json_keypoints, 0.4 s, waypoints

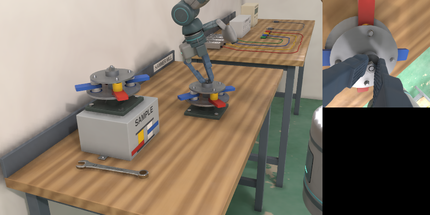R 524 -187 126, -27 -18 -95, -79 -51 32, 15. Camera 174 982 530, 39 -84 -39, -91 -40 -4
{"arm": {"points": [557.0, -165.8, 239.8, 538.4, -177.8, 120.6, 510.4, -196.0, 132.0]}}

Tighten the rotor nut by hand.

{"arm": {"points": [559.1, -192.5, 239.4, 536.1, -183.4, 121.1, 510.3, -172.4, 130.7]}}
